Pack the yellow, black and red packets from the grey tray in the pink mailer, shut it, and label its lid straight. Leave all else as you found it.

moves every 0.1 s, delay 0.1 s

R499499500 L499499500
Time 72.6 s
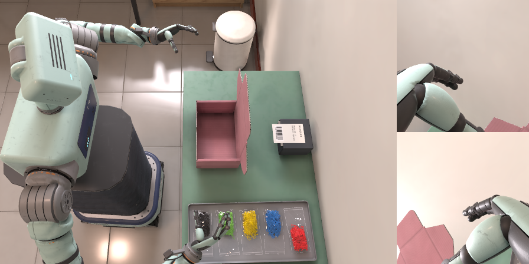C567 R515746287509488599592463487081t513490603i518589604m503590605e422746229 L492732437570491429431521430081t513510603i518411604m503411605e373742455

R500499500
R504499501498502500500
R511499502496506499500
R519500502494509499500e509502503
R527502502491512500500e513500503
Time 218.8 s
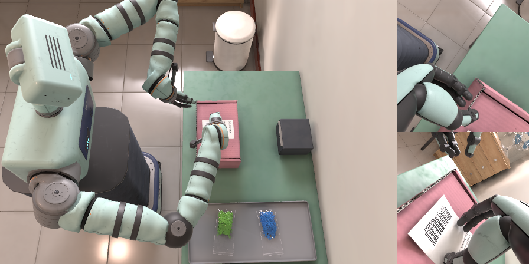C567 R518761365518598503498497600041t509512604i517566606m504566605e489712271 L496752391585553499551416482014t513474604i518448605m503448605e469691454

R482501499t505500500 L499497518
R486501499 L500498505
R500500499t501500500
R515500499
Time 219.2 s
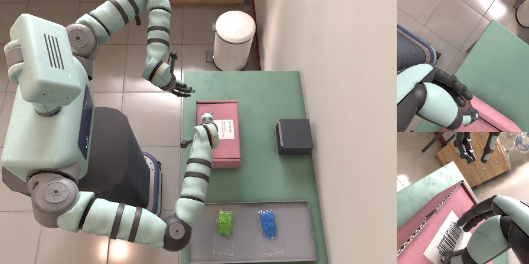C567 R513762365518598504498497600041t514512604i517566605m504566605e489712270 L496752396585552499551416482014t513474604i518448605m503448605e465690458

R522499499t499501500i501500499
R524500499t497500501
R524500499i500501500
R524500499i499500500
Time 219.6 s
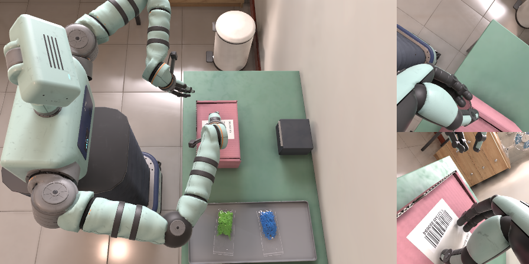C567 R523761365517598503498497600040t515513604i518565605m504566605e490712274 L496752396585552499552416482014t513474604i518448605m503448605e465690458

R524500498t496500500 L499498499
R522501498
R514501498
R505501499t496500500
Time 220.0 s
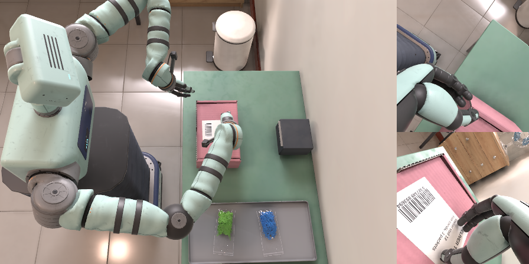C567 R532760365517599503498497600040t514513605i517566605m504566605e490712278 L496752396585552499551416482014t513474604i518448605m503448605e465690458

hold
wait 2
Rt497500499
L500499499
hold
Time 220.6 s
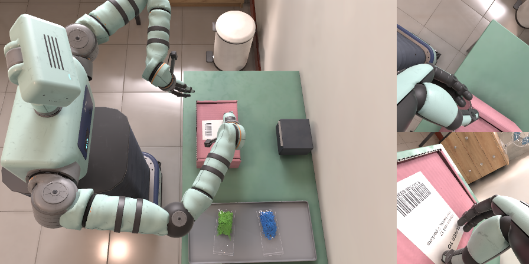C567 R533761365517598503498497600040t512513604i517566605m504566605e490712278 L496752396585552499551416482014t513474604i518448605m503448605e465690458

Rt499499500
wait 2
R499500499t501505501i500495501m500494500 Lt500506500i500494500m500494500
R497501499t501511501i500489501m500489500 Lt500512500i500488500m500488500
R496501499t502512500i500489500m500488500 Lt500516500i500484500m500485500
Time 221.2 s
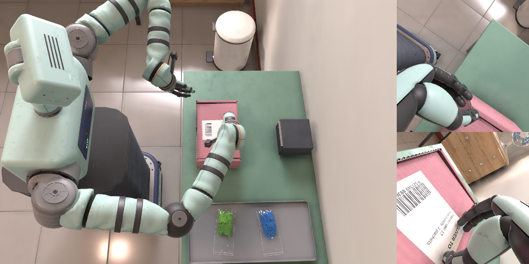C567 R532761365518598503498497600037t511513604i517563605m504563605e490712278 L496752396585552499552416482019t513476604i518445605m503445605e465690458

R496501499t502513500i500494500m500495500 Lt500518500i500482500m500484500
R496501500t503508500i500495500m500495500 Lt500519500i500482500m500482500
R495501500t503506500 Lt500513500
R495501500t503507498i500495499m500497499
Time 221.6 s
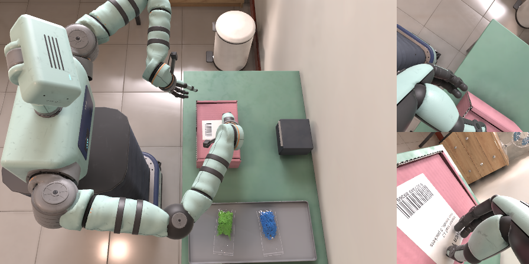C567 R531761365518598503498497600019t510523605i517554606m504554605e490712277 L496752396585553499552416482061t512497605i518423605m503424605e465690458

R495501500500499500500t504518494i500488496m500493498
R495501499t504522492i500486495m500493497
R495500499t502513496i500491497m500495499
R495499499t500490503i500507502m500504501
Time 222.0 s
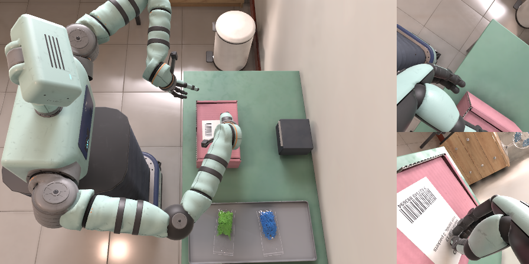C567 R530761365518598503497497600000t513538601i518544603m504547603e490713276 L496752396585553499552416482070t512502605i518419605m503420605e465690458

R494499499t500489504i500507502
R489499499i500507502m500505502
R487500499i500506502m500502501
Rt501496501i500502501
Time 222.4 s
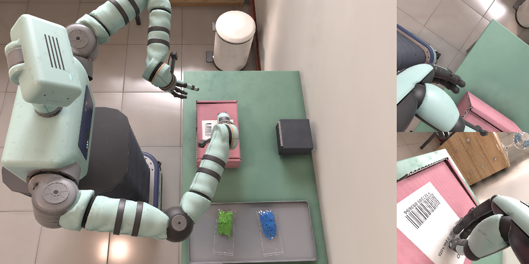C567 R526761365518598503497497600010t512529604i517550605m504551605e490712275 L496752396585552499552416482070t512502605i518419605m503420605e465690458

hold
R499499499500500500500
Ri501502500
Rt501498500
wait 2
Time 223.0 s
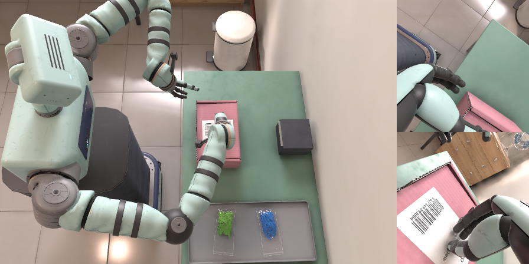C567 R525761365518598503497497600012t513527604i518552605m504552605e490712274 L496752396585553499552416482070t512502605i518419605m503420605e465690458

R489500499t501498501 L499498498
R480501498
R478502498500500501500 L498498498
R479502499
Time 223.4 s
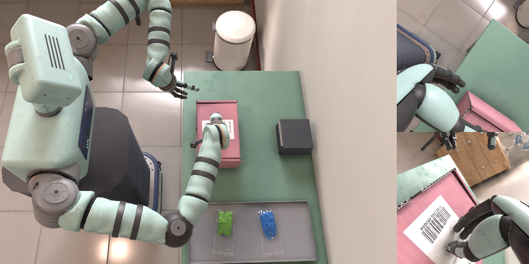C567 R518761365518598503497497600013t511526605i518552605m504552605e489712272 L496752396585552499551416482070t512502605i518419605m503419605e465690458

R480502499
R481502499i499500500
R488501499t504500500
R495501499i500499500
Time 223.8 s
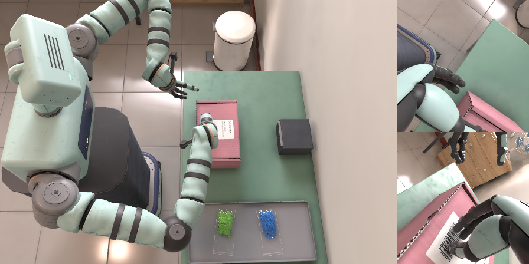C567 R512761364518598503497497600013t511526605i517552605m504552605e489712269 L496752396585552499552416482070t512502605i518419605m503419605e465690458

Rt505500500
hold
R498498499t505497500i500503500m500503500 L499498500t500503500i499497500m500497500
R498484499t504490500i500510500m500509500 L500497506t500508499i499495500m500492500
R498469496t503482500i500515500m500514500 L501496512t500508499i500494500m500491500
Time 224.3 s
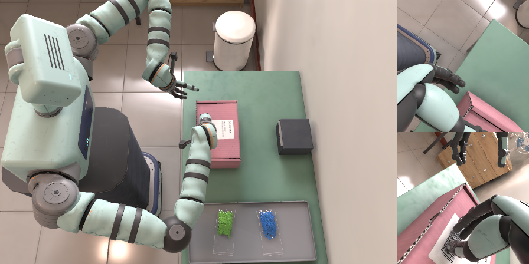C567 R512759364517598503497497600019t515524604i518555605m504555605e489711269 L496751397585553499552416482076t512505604i518416605m503416605e464690459

R496466488t498482500i500517500m500515500 L501495515i500495499
R493471479t497483500i500517500m500517500 L501495516i500497499
R492477470t497486500i500515500m500516500 L502495515
R491481465 L502495514
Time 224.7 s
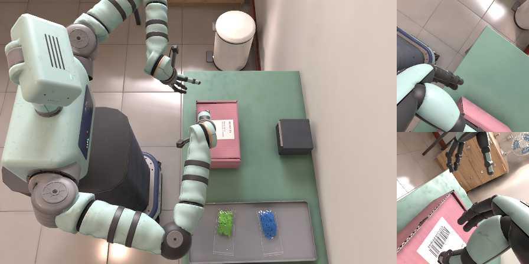C567 R510747356518598503497497600060t514503605i518576606m503575606e488702260 L497750404585553499552416482081t512510603i518413605m503410605e457687464

R490483463 L502495515
R490483463 L501495515
R490482464 L501495515
R490482464 L502496514
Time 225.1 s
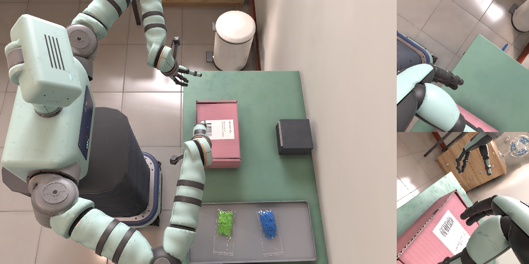C567 R507740342518598504497497600070t513498605i518580605m503580605e481697245 L498749410585553499552416482081t512510603i517413605m503410605e449685469

R490482463 L501497509
R490484466
R494490479
R498496492
